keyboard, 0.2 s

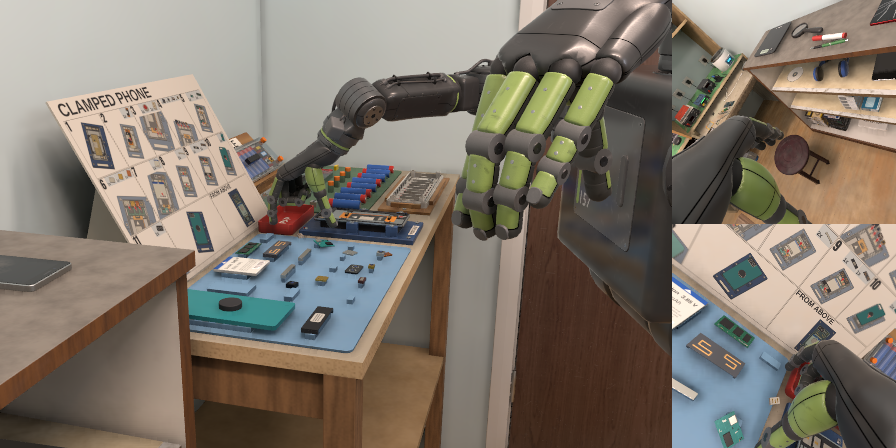R -57 349 1177, 3 100 -2, -97 3 25, 63, tips 15 -8 124, 15 96 125, 6 43 75, -10 40 66, -21 39 60. L 127 111 428, 0 100 -1, 81 1 59, 96, tips 15 12 123, 21 -106 124, 4 -106 125, -13 -107 122, -28 -104 102. Base. Camera 388, 0 29 96, 100 -1 0

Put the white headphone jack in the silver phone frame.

R> f1 w1 q3 x17 thumb 0 2 -1 index 0 -6 -10
